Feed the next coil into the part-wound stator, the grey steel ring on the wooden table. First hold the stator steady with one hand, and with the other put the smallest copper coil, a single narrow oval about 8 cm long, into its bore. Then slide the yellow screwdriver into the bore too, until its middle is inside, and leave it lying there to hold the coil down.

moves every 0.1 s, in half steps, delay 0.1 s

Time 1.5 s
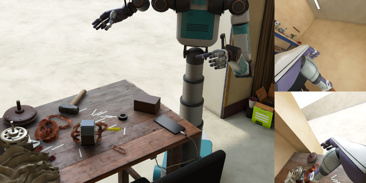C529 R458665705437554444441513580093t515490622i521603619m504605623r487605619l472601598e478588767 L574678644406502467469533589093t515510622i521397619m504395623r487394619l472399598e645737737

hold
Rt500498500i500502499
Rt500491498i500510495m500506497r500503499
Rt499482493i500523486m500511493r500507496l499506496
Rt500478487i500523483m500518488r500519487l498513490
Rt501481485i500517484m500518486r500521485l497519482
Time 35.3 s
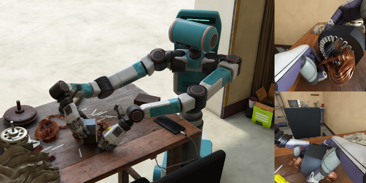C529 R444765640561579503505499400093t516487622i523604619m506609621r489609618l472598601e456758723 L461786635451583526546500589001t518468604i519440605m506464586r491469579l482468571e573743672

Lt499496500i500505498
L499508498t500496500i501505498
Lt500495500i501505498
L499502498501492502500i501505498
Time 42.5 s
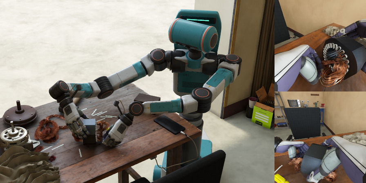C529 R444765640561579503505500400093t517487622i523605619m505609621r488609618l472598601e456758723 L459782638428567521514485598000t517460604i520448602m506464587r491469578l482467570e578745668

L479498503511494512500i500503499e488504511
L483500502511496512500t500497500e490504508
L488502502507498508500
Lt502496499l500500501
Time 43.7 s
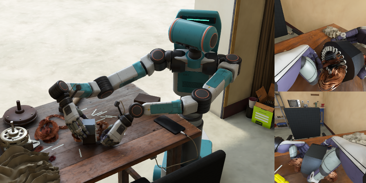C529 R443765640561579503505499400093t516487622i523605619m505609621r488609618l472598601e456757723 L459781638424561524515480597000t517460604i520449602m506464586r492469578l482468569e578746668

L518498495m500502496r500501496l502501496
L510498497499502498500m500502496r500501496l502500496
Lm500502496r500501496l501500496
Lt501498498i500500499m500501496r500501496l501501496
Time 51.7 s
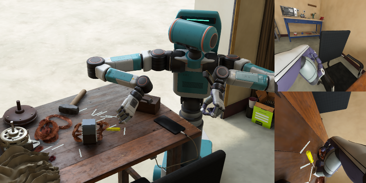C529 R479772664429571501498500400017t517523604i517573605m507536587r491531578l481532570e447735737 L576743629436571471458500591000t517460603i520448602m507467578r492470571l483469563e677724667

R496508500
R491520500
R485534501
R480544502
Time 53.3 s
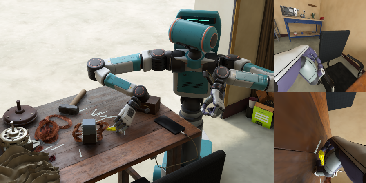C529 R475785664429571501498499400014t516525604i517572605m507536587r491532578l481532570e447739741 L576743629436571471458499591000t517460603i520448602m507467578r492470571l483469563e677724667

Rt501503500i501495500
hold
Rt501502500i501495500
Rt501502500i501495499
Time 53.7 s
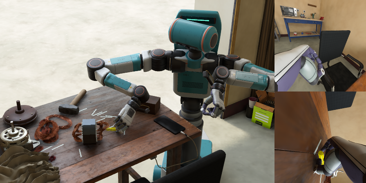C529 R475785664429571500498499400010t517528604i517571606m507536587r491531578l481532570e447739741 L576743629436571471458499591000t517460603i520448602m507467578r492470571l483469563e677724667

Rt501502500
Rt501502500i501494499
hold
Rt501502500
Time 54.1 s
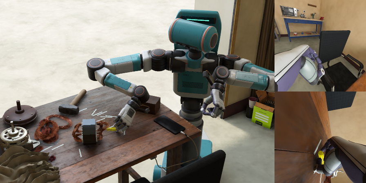C529 R475785664429571501498499400008t517530604i517570605m507536587r491532578l481532570e447739741 L576743629436571471458500591000t517460603i520448602m507467578r492470571l483469563e677724667

hold
hold
Rt501502500i501495499
hold
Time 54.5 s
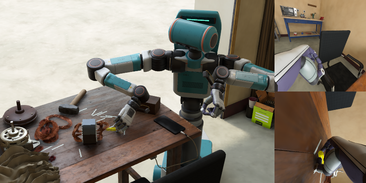C529 R475785664429571501498499400006t517531604i517569605m507536587r491531578l481532570e447739741 L576743629436571471458500591000t517460603i520448602m507467578r492470571l483469563e677724667

hold
Rt501502500
Rt500502500i500499500
hold
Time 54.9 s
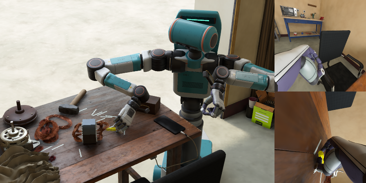C529 R475785664429571501498499400004t517533604i517569605m507536587r491531578l481532570e447739741 L576743629436571471458500591000t517460603i520448602m507467578r492470571l483469563e677724667

hold
Ri500499500
Rt500501500i500499500
Ri500500501
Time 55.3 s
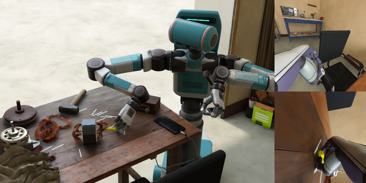C529 R475785664429571501498499400003t517534604i517569605m507536587r491531578l481532570e447739741 L576743629436571471458500591000t517460603i520448602m507467578r492470571l483469563e677724667

hold
Rt501501500
hold
hold
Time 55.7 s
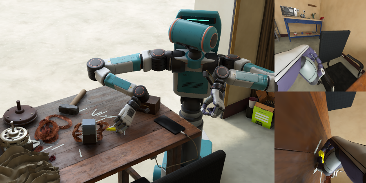C529 R475785664429571501498499400003t517535604i517569605m507536587r491531578l481532570e447739741 L576743629436571471458500591000t517460603i520448602m507467578r492470571l483469563e677724667

Rt500498499i500498499
Rt501503497i501493497m500499497r500499497l501500498
Rt501507496i502488495m500498496r500499496l502499496
Rt501509496i502487495m500498496r500499496
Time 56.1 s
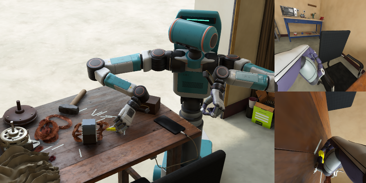C529 R475785664429571501498499400001t518536602i518568604m507536585r491531577l482532569e447739741 L576743629436571471458500591000t517460603i520448602m507467578r492470571l483469563e677724667

Rm500498496r500499496l502500496
Rm500498496r500499496l502500496
Rt501508496m500498496r500499496l501500496
Ri502490496m500499496r500499496l501499496
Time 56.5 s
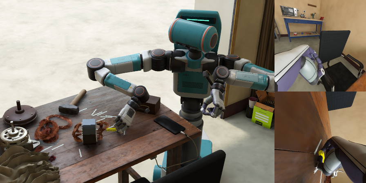C529 R475785664429571501498499400000t517537602i518566603m507533580r491530573l483531564e447739741 L576743629436571471458500591000t517460603i520448602m507467578r492470571l483469563e677724667

Rt502509495m500499496r500499496l500499496
R500500504i502489496m500499496r500499496l501500496
R500490504m500499496r500499496
R501476502t501509495m500500496r500500496
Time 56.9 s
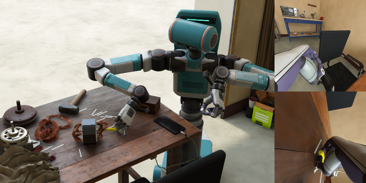C529 R475785664430571501498500400000t518537603i518565603m507532576r492529568l483530559e447739741 L576743629436571471458499591000t517460603i520448602m507467578r492470571l483469563e677724667

R500464500t500506496i501494498r500500496l500500499
R500458500t499503498i500498500m500500497r500500496e498480501
R500456500m500500497
R501472502m500501498
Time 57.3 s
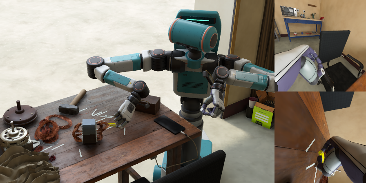C529 R475778664429571501498500400000t518536603i518564604m507532572r492528565l483531557e446737741 L576743629436571471458500591000t517460603i520448602m507467578r492470571l483469563e677724667

R501490502t500506498i501496499
hold
R498500501
R499496503
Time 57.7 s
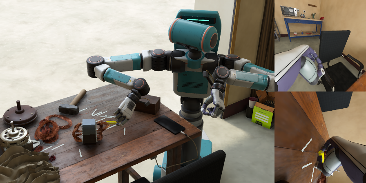C529 R475775664429571501498500400000t518537603i518565605m507533570r492528565l483531556e446735741 L576743629436571471458499591000t517460603i520448602m507467578r492470571l483469563e677724668

R504486500501500502500
R510472497503498501500
R519452492504496500500
R527434487509494500500
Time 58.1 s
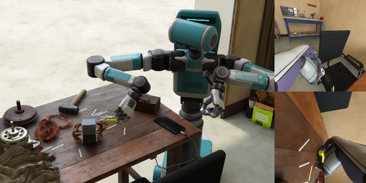C529 R476771664429571502499502400000t518537604i518565605m507533570r492528565l483531556e447735740 L576743629436571471458500591000t517460603i520448602m507467578r492470571l483469563e677724667

R536434469513494499500
R541446450519496501500
R543474433523500501500t500506496i500494497r500501498e542478393
R541506425528502501500e548484396
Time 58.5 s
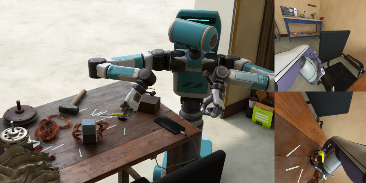C529 R486758653429570510502516401000t518537604i518565605m507533570r492528565l483531556e453729720 L576743629436571471458500591000t517460603i520448602m507467578r492470571l483469563e677724667

R528540435531504503500t500507496i501493497
R515564453531504503500t500508495i501492497
R496564472531502503500t501509494i502491496
R480548484529500502500t501511494i502490496
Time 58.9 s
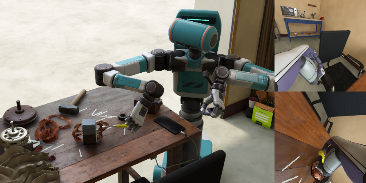C529 R489769643428563529499540408000t518537603i518564605m507533570r492529564l483531556e462731705 L576743629436571471458499591000t517460603i520448602m507467578r492470571l483469563e677724667

R476526493521500500500t501512493i502489495
R481512499512498500500
R489504501505498502500t501510494i501492496
Rt501506496i501496498m500500499r500500498
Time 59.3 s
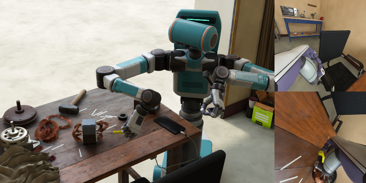C529 R485773642428559535499550413000t518537603i518564604m507533570r492529564l483531556e462732704 L576743629436571471458500591000t517460603i520448602m507467578r492470571l483469563e677724667

Rt500505496i500497499
hold
hold
Rt500505497
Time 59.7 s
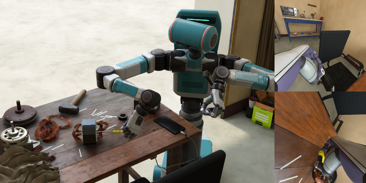C529 R485773642427559535499550414000t518537603i518565605m507533570r492529564l483531556e462732704 L576743629436571471458500591000t517460603i520448602m507467578r492470571l483469563e677724667

hold
R498496501
hold
R501498502
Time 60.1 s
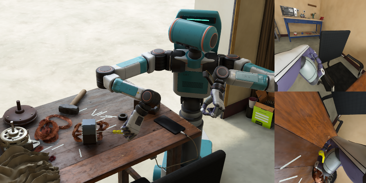C529 R485773642427559535499550413000t518537603i518565605m507533570r492529564l483531556e462732704 L576743629436571471458499591000t517460603i520448602m507467578r492470571l483469563e677724667

hold
hold
R489500501
R476500502502498499500 L501498502
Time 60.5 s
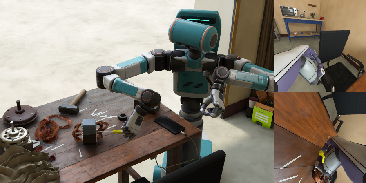C529 R484773642427559535499550413000t518537603i518565605m507533570r492529564l483531556e462732704 L576743629436571471459499591000t517460603i520448602m507467578r492470571l483469563e677724667

R465504499504496498500
R460504497504494498500
R457504496
R457502496502496499500
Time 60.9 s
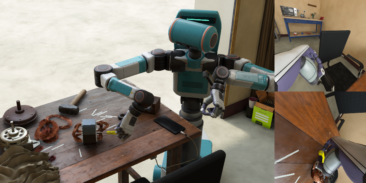C529 R476774642427559534502552415000t518537603i518565605m507533570r492529564l483531556e459733708 L576743629436571471458500591000t517460603i520448602m507467578r492470571l483469563e677724668

R456502499503494501500
R457502501503494501500e486494521
R458504502e488494520
R463502500502498499500
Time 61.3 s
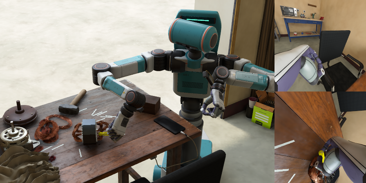C529 R467775641426559533505554416000t518537603i518565605m507533570r492529564l483531556e456732713 L576743629436571471458499591000t517460603i520448602m507467578r492470571l483469563e677724667

R468502499504496498500
R468502499t500504498i501494497
R468502499503498501500
R473502501t500505498i501493497
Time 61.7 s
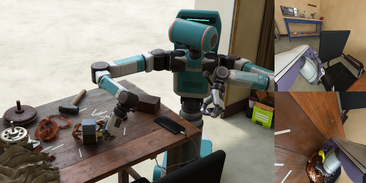C529 R459776641426558533507556417000t518537603i518564605m507532570r492529564l483531556e455732716 L576743629436571471458499591000t517460603i520448602m507467578r492470571l483469563e677724667

R487500501500498500500t501504499i501495498
Rt500505498i501495498
Rt500506497i501493497
Rt500508496i502492496
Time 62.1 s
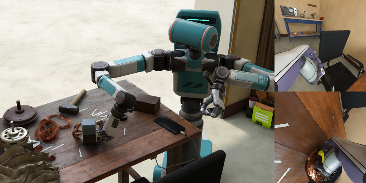C529 R457776641425558533508556418000t519537603i518564604m507532570r492529564l483531556e454732717 L576743629436571471458499591000t517460603i520448602m507467578r492470571l483469563e677724667

Rm500500501
R498504501t499504498i501495498m500500504r499500502l500500502
R499508498t499496501i499501500m500501511r500499506l500501509
Rt499491500i499506501m500502510r499501509l500500510
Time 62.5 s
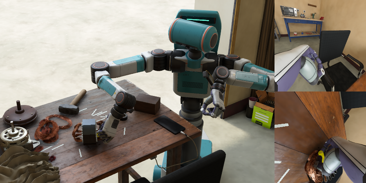C529 R457777641425558532508556417000t518536604i518564604m507532574r492529567l483531559e454733717 L576743629436571471458500591000t517460603i520448602m507467578r492470571l483469563e677724668

R502502499t498489501i498507501m500503509l499501511 L499500498
R499500503t499489501m499502505r500501505
R499496503t500490501m499502506r500501503l500502505 L498498501
R507490501t500491501i500499500r500501503l501501502
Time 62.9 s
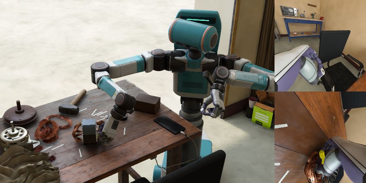C529 R457777640425558532508556418009t517529603i517570605m506535583r492530575l482531568e454733717 L576743629436571471458499591000t517460603i520448602m507467578r492470571l483469563e677724668

R519482497i500499500l501501502
R536468491t499492501r500501501
R551456488496502500500 L504498503
R558448493488504500500t499497500
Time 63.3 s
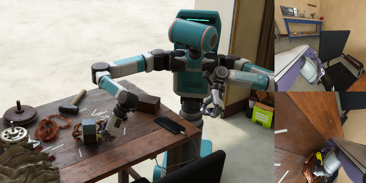C529 R462773639425558532508555417016t517522605i517570605m506536586r492531578l482532570e455732714 L576743629436571471458500591000t517460603i520448602m507467578r492470571l483469563e677724667

R561444503484506500500t500503499e511474483
R564440508481508499500t500504499
R564440508480508497500
R557448508483506498500t500502500
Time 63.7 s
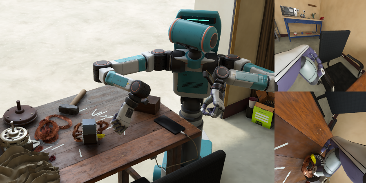C529 R477760639428564527504542410014t517524604i517570605m506536586r492531578l482532570e458727710 L576743629436571471458499591000t517460603i520448602m507467578r492470571l483469563e677724667

R548454508486506499500
R535468506490504499500
R520480503493502499500e506482494
R508490502e504484498
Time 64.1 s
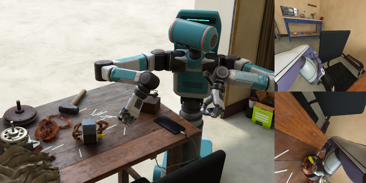C529 R485753640429566524501535406012t517525604i517570605m506536586r492531578l482532570e460724707 L576743629436571471458499591000t517460603i520448602m507467578r492470571l483469563e677724667

hold
R500500500
R502500499
hold
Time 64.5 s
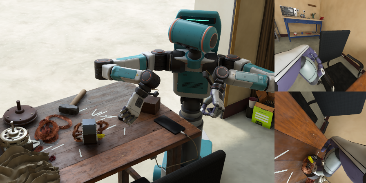C529 R485752640429566523501534406012t517525604i517570605m506536586r492531578l482532570e460722708 L576743629436571471458500591000t517460603i520448602m507467578r492470571l483469563e677724667

Lt500502500i499497501m500499502r500500501l500500502
Lt499508501i498488503m500499505r500499503l500500504
R500498500 Lt499514501i497483504m500499506r499498504l500500505
R498498501 Li498485502m500499505r500499503l500499503
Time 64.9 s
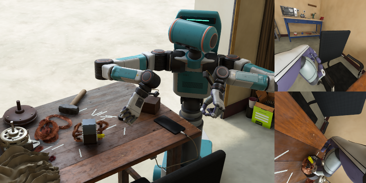C529 R486752640429566523501534406012t517525604i517570605m506536586r492531578l482532570e460722707 L576743629436571471458500591000t517464604i519442604m507466581r492470573l482469565e677724667

Lt501508501m500499503r500499503l500499502
Lt501503500m500499503r500500502l500499502
Li500499500m500499502l500499502
Lr500500501l500499502
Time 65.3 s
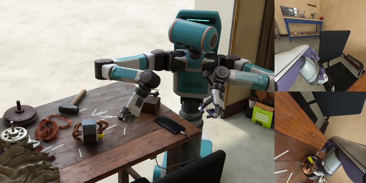C529 R485752640429566523501534406012t517525604i517570605m506536586r492531578l482532570e460722707 L576743629436571471458499591012t517474605i517430605m507465586r492468577l482468568e677724667

Lr500500501l500499502
hold
Ll500500501
Ll500500501
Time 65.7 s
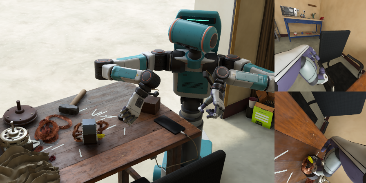C529 R485752640429566523501534406012t517525604i517570605m506536586r492531578l482532570e460722707 L576743629436571471458499591012t517474604i517430605m507464586r491468578l482467570e677724667

hold
L499498503
hold
R500500500
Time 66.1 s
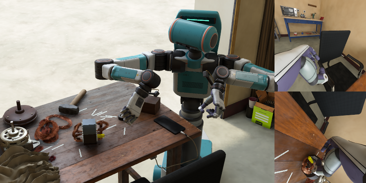C529 R485752640429566523501534406012t517525604i517570605m506536586r492531578l482532570e460722707 L576743629436571471458499591012t517474604i517430605m507464586r491468578l482468570e677724668

hold
hold
hold
hold
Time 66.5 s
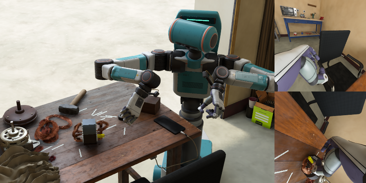C529 R485752640429566523501534406012t517525604i517570605m506536586r492531578l482532570e460723707 L576743629436571471459500591012t517474604i517430605m507464586r491468578l482468570e677724667

hold
hold
hold
R501498502
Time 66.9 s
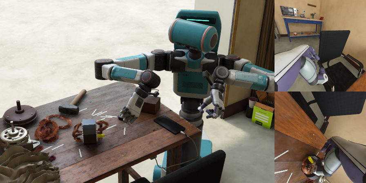C529 R485752640429566523501534406012t517525604i517570605m506536586r492531578l482532570e460723707 L576743629436571471459499591012t517474604i517430605m507464586r491468578l482468570e676724667

hold
hold
